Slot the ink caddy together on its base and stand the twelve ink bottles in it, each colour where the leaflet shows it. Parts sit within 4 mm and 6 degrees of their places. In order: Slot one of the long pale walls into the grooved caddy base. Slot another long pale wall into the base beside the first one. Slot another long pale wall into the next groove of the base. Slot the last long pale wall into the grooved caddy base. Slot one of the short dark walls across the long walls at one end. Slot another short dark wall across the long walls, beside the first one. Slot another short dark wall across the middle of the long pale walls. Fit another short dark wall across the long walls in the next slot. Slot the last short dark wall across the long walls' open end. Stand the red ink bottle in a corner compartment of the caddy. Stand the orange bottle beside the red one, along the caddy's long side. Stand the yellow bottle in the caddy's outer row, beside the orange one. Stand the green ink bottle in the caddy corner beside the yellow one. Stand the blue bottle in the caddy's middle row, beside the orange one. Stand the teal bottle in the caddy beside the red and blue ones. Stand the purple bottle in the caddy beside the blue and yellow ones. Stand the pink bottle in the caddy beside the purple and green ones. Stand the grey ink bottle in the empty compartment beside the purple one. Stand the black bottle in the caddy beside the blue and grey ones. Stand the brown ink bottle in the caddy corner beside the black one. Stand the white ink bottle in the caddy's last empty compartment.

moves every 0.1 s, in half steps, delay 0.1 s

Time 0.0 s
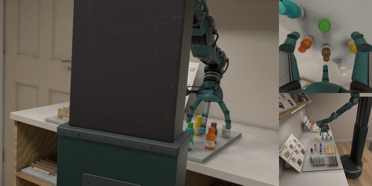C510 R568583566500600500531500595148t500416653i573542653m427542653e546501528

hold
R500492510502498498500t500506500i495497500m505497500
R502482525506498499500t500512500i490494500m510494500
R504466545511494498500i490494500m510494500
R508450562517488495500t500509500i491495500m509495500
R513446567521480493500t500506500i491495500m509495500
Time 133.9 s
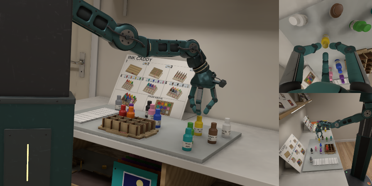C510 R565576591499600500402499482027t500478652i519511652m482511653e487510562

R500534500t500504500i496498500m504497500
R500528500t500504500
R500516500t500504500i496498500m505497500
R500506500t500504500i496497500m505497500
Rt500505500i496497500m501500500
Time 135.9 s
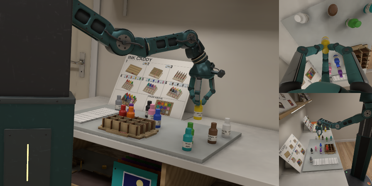C510 R561565591500600500401500483013t500485651i513508652m488507652e485515562

R404482506500512502500
R395498507500512502500m536479467
R393500506500512502500
R393500506500512502500
R393502506499512504500
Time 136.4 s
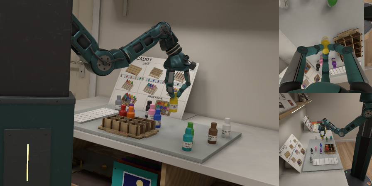C510 R536561592501600501400501493013t500485651i513508652m488507652e469533561

R393502506499514504500
R395502509500514502500
R408512507498510502500
R428528506498508502500
R457538503500506502500t500528481i464480468
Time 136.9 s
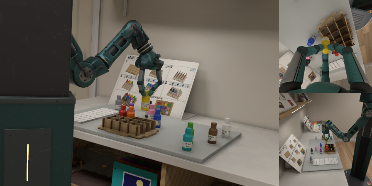C510 R510563594500600501400500504012t500485651i513508651m488507652e452544561

R484538501t500523486i469483476m531483476
R498526500500500502500t500520489i473485480m528485480
R500512500500500502500i472485480m528485480
Rt500520488m528485479
hold
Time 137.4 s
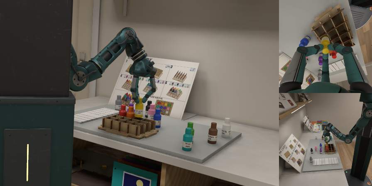C510 R506570594499600501400499506013t500485651i513508652m488507652e447547558

hold
hold
hold
R502504502
R502510502
R500518502
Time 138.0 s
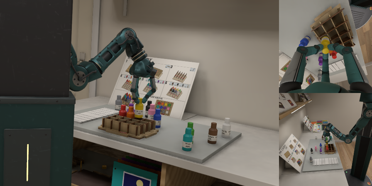C510 R506570594499600501400499506013t500485651i513508652m488507652e447547558

R500526500502500500500
R500530500
R500532500
R500528500
R500524500
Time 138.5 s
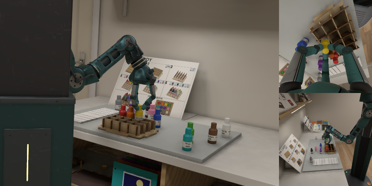C510 R506578595499600502400499506013t500485651i513508652m488507652e445549556

R500514500
R500508500
hold
hold
Rt500516492i478488486m522488486
Rt500505497i492496496m508496496
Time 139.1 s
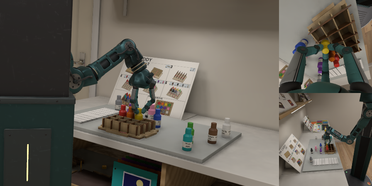C510 R506580595499600502400499506013t500485651i513508652m488507652e444550556

Rt500499500i501500500m499500500
Rt500499500
Rt500499500i501501500m499501500
Rt500498500i501501500m499501500
hold
Ri501501499m499501499
hold
Rt500501500
R500498500i501500501m498501501
Rt500499500i501501501m498501501
R500494500
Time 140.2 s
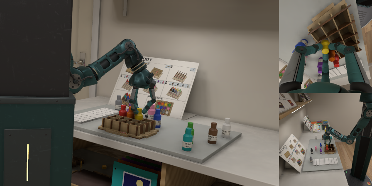C510 R506580595499600502400499506021t500482652i517510651m484509652e444550555

R500482500
R500466498m499501500
R512452492t500499501
R525448482t500498501i502501500m498501500
R550468466
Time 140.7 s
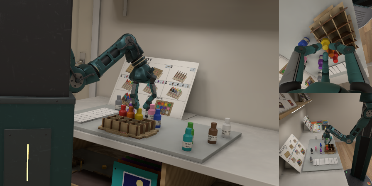C510 R507574594499600502400499506024t500480652i517510652m482510652e446548557

R571494451
R583508441498500500500
R583508441
R583508441
R581508443
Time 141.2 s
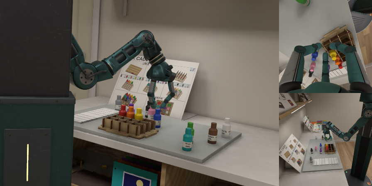C510 R525571582499600501400498506027t500478653i519511652m481511652e457544554

R581508443
R581508443
R576508448498500498500
R565508454
R544510469
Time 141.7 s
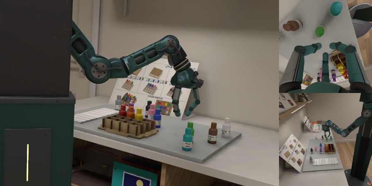C510 R546573566498600501400498506027t500478653i519511652m481511652e469537549

R525512482
R509508493
R502502498
R500500500500500498500
hold
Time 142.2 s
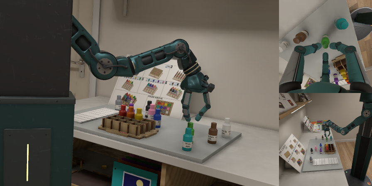C510 R552576562499600500400499505027t500478653i519511652m481511652e473534547

hold
hold
hold
R498514500
R498528500t500503500i498499500m502499500
R498534500t500505500i496498500m504497500
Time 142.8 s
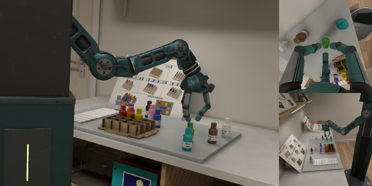C510 R553576562500600500400500505027t500478653i519511652m481511652e473535547

R500528500t500506500
R500518500t500505500i496498500m505497500
Rt500505500i496498500m505497500
Rt500501500i496498500m501500500
R498502500t500507496i492495496m509495495
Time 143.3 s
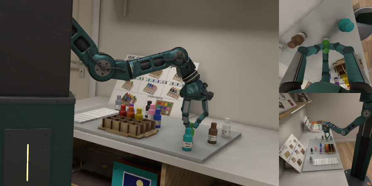C510 R553582562500600500400500506017t500484653i515509653m485508653e472535546

R498502500t500520488i477487484m524486483
Rt500529481i467481472m534480471
Rt500523486i473484479m528483478
Rt500522487i474485481
Rm528484480
hold
R500496500
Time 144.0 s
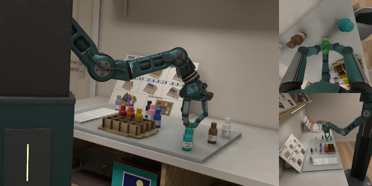C510 R552583562500600500400500506013t500486652i513508651m487508652e472536546

R500482500
R500464500
R500438500
R495422503
R475420518t500524486i472484479m530483478
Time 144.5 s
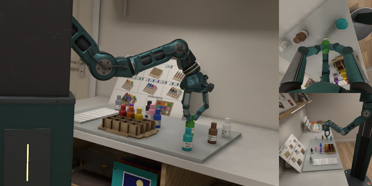C510 R552573562500600500400500506013t500486652i513508651m487508652e473535547

R449434536t500526483i469482475m533481473
R429462549t500529481i466481471m536479469
R419486557t500530480i465480469m537478467
R413500560502500502500
R412502562
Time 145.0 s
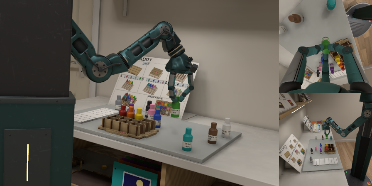C510 R537561573500600501400500505013t500487651i513507651m487508652e468537552

R415502561
R417502559
R431516549502500502500
R449532536
R472538520t500528482i467481472m535480470
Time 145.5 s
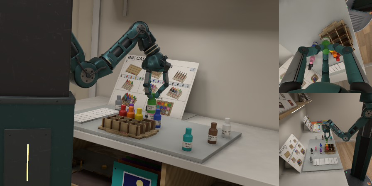C510 R516564587500600502400500505013t500487651i513507651m487508652e455544557

R491534507t500523486i473485479m529483478
R500522500t500521488i474485481m528483480
Rm528483480
Rt500522487m528483479
hold
hold
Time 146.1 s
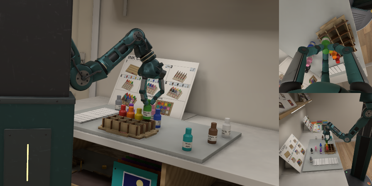C510 R514570589499600502400499505013t500486652i513508651m487508652e451546557

hold
hold
R502504500
R502510500502500500500
R500518500
R500524500
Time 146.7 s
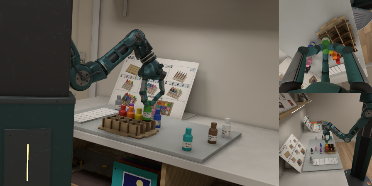C510 R514571589499600503400499505013t500486652i513508651m487508652e451546556

R500530500
R500532500
R500528500
R500522500
R498514500
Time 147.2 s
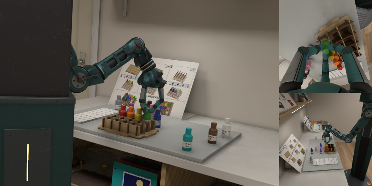C510 R515579589499600503400499505013t500486652i513508651m487508652e448548554

R500508500
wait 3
Rt500511495i486492492m515491491
Rt500501500i499500500m501500500
Rt500499500i501500500m499500500
Rt500499500i501501500m499501500
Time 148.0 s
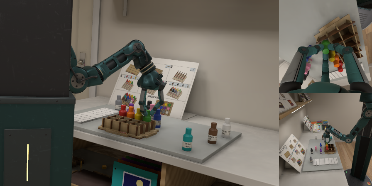C510 R515580589499600503400499505016t500485652i514508652m485508652e448548554

Rt500498499i501501499m499501499
Rt500498499i502501499m498501499
Rt500497499
Rt500498500
hold
Rt500499501i501500501m499500501
R500498500t500498501
hold
R500488500i501500501
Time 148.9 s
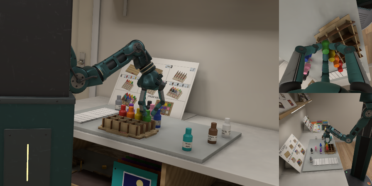C510 R515580589499600503400499505024t500480652i517510652m482510652e448548554

R500474500
R503460507500498500500
R509450516498492500500
R518460536498484500500t500499500i501500500m499501500
R531488558498474500500
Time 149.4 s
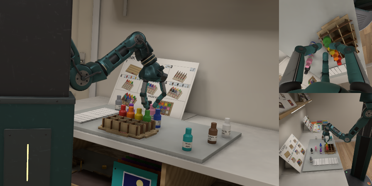C510 R516571591499600502400499502025t500479652i518510653m482510653e451546556

R537512567498470500500
R536518565498470498500
R528516551500476498500
R517516533500486498500
R509514518500492498500
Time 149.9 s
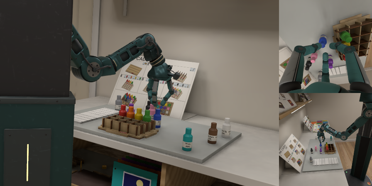C510 R524574606499600500402499478027t500478652i519511653m481511653e458539564

hold
R500502500
hold
hold
hold
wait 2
